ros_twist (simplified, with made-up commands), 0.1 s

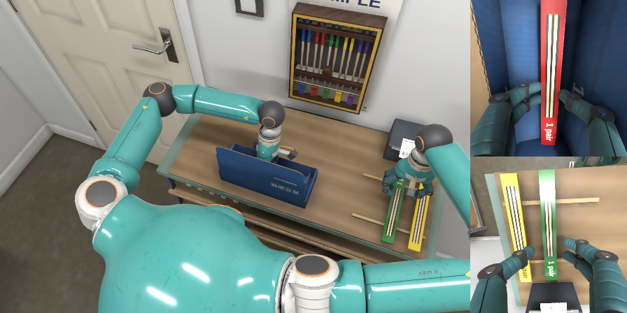R 446 -388 934, -1 0 -100, 0 100 0, 43, tips 0 -31 146, 12 30 147, -12 29 147. L 393 -13 887, -23 1 -97, -97 2 23, 24, tips 0 23 145, 12 -18 146, -12 -18 147. Base. Camera -128 -234 1855, 48 29 -83, 39 -92 -9

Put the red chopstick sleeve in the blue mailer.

right_twist: {linear: {x: 0.000, y: 0.000, z: 0.000}, angular: {x: 0.00, y: 0.00, z: 0.00}}
right_gripper: {position: 0.044}
right_thumb: {thumb_x: 0.000, thumb_y: 0.000, thumb_z: 0.000}
right_index: {index_x: 0.000, index_y: 0.000, index_z: 0.000}
right_middle: {middle_x: 0.000, middle_y: 0.000, middle_z: 0.000}
left_twist: {linear: {x: 0.000, y: 0.000, z: 0.000}, angular: {x: 0.00, y: 0.00, z: 0.00}}
left_gripper: {position: 0.010}
left_thumb: {thumb_x: 0.000, thumb_y: 0.014, thumb_z: 0.014}
left_index: {index_x: 0.000, index_y: 0.000, index_z: 0.000}
left_middle: {middle_x: 0.000, middle_y: 0.000, middle_z: 0.000}
cmd_vel: {linear: {x: 0.000, y: 0.000}, angular: {z: 0.00}}
